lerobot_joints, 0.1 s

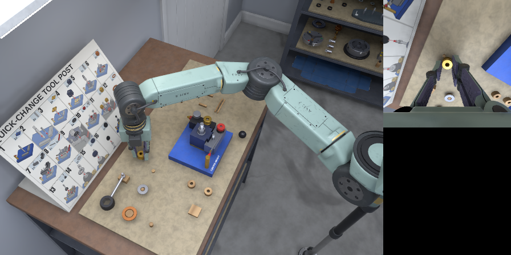R joints 24 102 -90 75 -78 93 108, 814 146 42, 0 0 -100, -84 -54 0, 22. Torso joints 584. Base. Camera 421 551 906, 28 -53 -80, -87 -48 1
{"j1.pos": 24.3, "j2.pos": 102.5, "j3.pos": -90.1, "j4.pos": 74.9, "j5.pos": -77.8, "j6.pos": 92.8, "j7.pos": 108.0, "grip.pos": 18, "t1.pos": 584.4, "forward.pos": 0.0, "left.pos": 0.0, "turn_left.pos": 0.0}

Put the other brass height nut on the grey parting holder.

{"j1.pos": 24.3, "j2.pos": 102.5, "j3.pos": -90.1, "j4.pos": 74.9, "j5.pos": -77.8, "j6.pos": 92.8, "j7.pos": 108.0, "grip.pos": 11, "t1.pos": 584.4, "forward.pos": 0.0, "left.pos": 0.0, "turn_left.pos": 0.0}
